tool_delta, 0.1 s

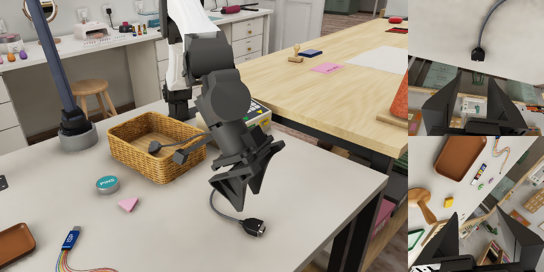R -449 322 352, 60 61 -51, 79 -56 26, 75. L 58 376 440, 45 83 -33, 62 -2 78, 52. Camera 448, -2 49 87, 100 4 0

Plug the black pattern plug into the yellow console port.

L500500503499500498499
